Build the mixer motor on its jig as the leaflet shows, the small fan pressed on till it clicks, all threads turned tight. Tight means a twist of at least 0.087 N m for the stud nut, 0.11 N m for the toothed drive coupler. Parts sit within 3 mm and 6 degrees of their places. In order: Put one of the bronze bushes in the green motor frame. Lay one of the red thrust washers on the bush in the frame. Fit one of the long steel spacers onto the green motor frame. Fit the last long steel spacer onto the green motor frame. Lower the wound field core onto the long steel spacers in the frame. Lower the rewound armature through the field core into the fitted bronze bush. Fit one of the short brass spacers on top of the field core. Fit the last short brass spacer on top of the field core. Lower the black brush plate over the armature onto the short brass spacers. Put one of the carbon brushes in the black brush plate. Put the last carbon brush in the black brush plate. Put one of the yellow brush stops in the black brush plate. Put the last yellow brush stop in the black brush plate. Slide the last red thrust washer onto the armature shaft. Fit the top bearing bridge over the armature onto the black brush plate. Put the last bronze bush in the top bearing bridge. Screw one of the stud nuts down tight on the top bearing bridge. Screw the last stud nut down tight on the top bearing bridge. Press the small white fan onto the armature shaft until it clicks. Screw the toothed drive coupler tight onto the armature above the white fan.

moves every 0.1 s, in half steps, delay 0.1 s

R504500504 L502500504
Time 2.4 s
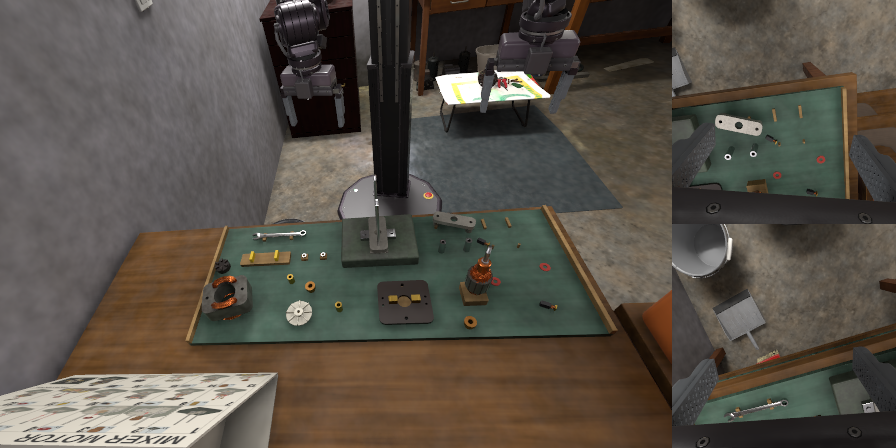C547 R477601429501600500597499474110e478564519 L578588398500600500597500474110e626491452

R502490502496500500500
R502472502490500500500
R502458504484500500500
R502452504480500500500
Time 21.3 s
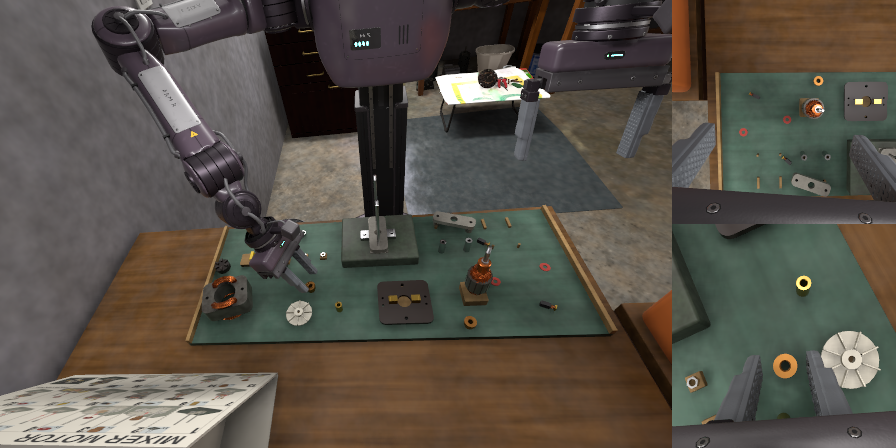C547 R469641344542589483462500407036e404539410 L568570338496596471401500513110e625503409

hold
R500498500
hold
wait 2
R502512502500498502500
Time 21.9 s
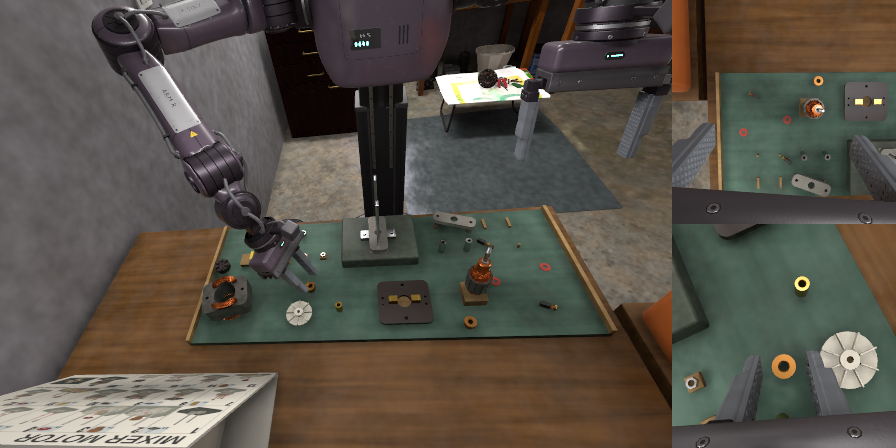C547 R469641344542589483462500407036e404539410 L568570338496596471401500513110e625503409

R502524502
R502524504
R500516502
R498508502
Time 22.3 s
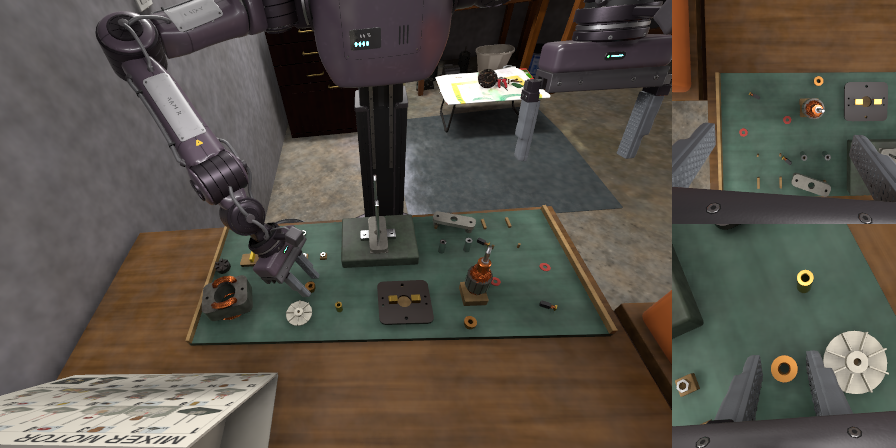C547 R469646344542589483463500407036e406541408 L568570338496596471401500513110e624503409

hold
hold
R502498502500500500481
hold
hold
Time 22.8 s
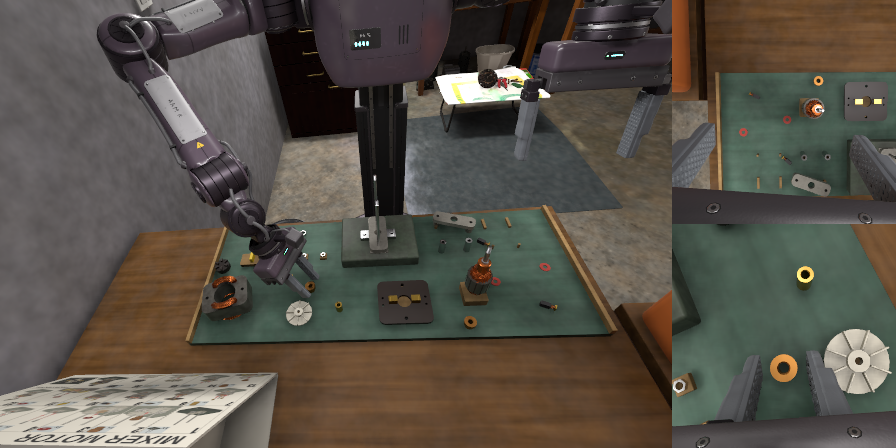C547 R469646344542589483463500407036e406541408 L568570338496596471401500513110e625503409

hold
hold
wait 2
R500500502498500500496
hold
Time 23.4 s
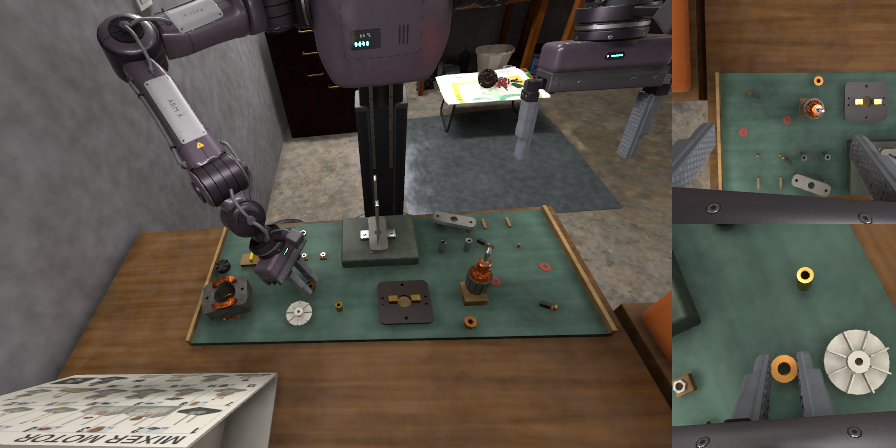C547 R469646344542589483463499407020e405541408 L568570338496596471401500513110e625503409

R500500502500500500500
hold
R500496504
R506480510500498500500
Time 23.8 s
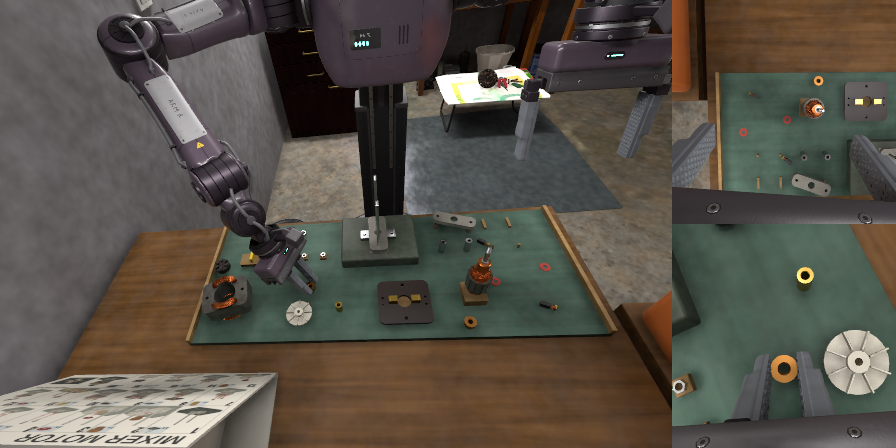C547 R469646344542589483463500407020e406541408 L568570338496596471401500513110e625503409

R514464518500494500500
R532458538500488500500
R553458555500482500500 L500498504
R561464567500478500500
